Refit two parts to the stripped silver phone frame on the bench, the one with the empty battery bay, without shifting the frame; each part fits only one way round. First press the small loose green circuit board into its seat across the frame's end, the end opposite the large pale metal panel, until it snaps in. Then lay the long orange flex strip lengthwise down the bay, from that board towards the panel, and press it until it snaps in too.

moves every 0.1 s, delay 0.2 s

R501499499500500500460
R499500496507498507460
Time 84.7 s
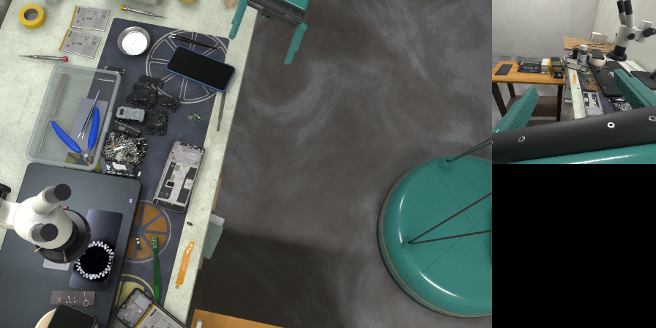C571 R508728386469513406410465525110e584720442

R495502493517495518460
R492503490524491527500
R490503491528488531460
R489504493529485533460
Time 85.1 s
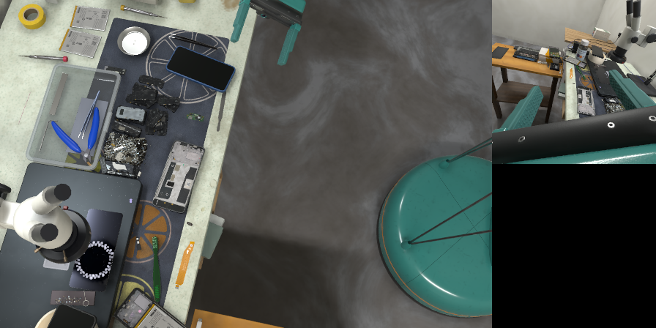C571 R506729384471525408419442510076e580717439

R489504495530482534460
R487503497530480534467
R486503498530478534500
R486503500530476533500
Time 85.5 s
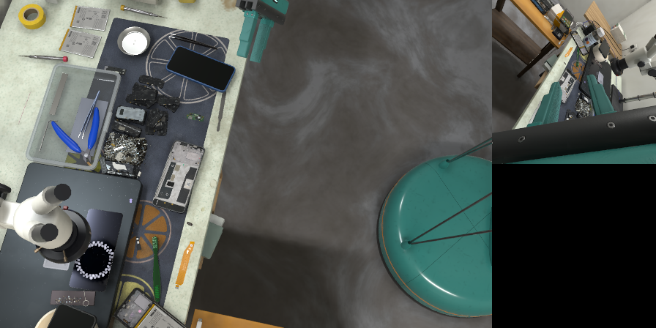C571 R501730382475549417459417463026e572708434

R485502501530473532500
R484503502530472531500
R484503502529471530500
R483501503529469528500
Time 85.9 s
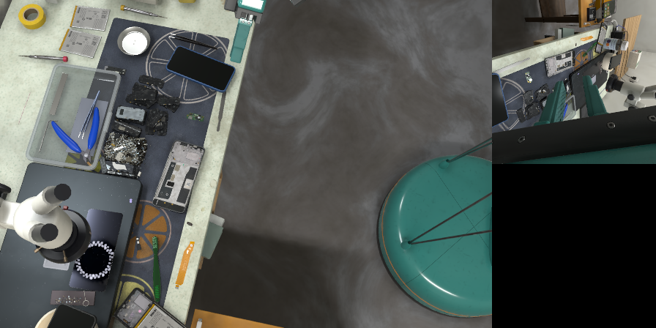C571 R495732383475570433519436426026e565698426

R482501503530468527500
R482501502530467526500e491478478
R481500502530467525500
R481499502531466523500
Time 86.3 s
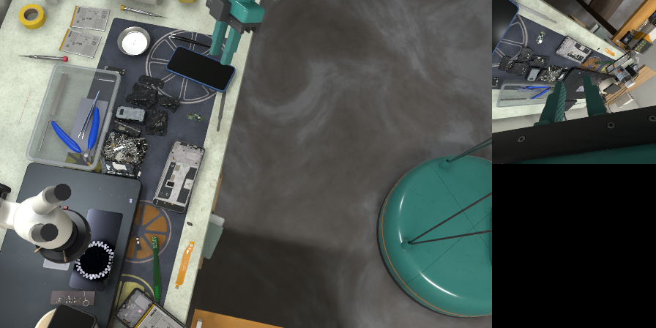C571 R487733384471583452571485431026e560689418

R483501500531465521500
R483500500531465520500
R484499498532465519500
R485491497533465517500
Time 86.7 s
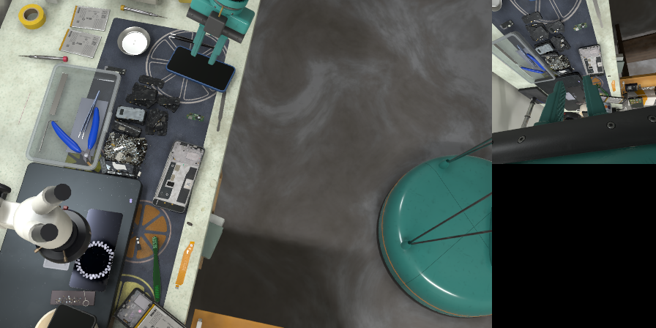C571 R479733385462589473592533479026e558682408

R487478495534464515500
R490465494535465514500
R493455494535466512500
R496450493536467510500e508465478
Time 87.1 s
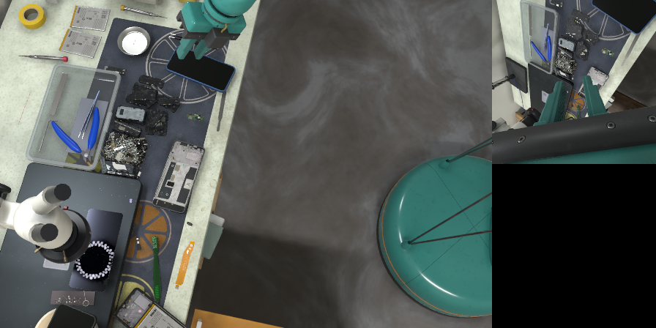C571 R473725383450587494576547545026e559670400

R498448492536468508500
R501450491534471506500
R504451492532475504500
R505464494523483502500
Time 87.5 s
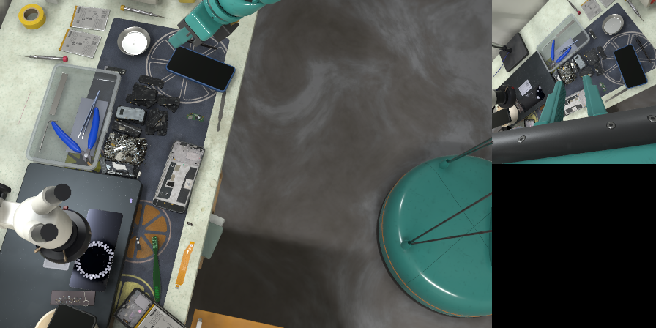C571 R471705381439578510539518590026e564655392

R503484497510492501500
R501497499
R501501499e492537495
hold
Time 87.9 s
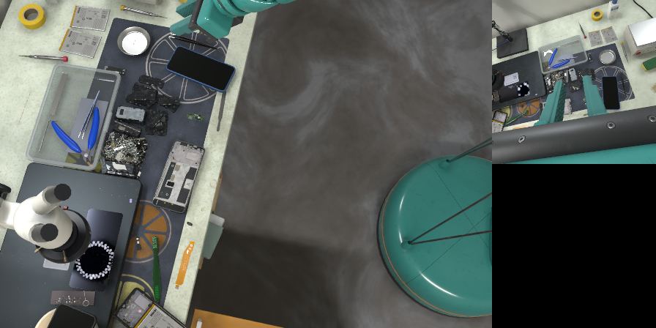C571 R472695379435574516524500597026e566652389

hold
hold
hold
hold
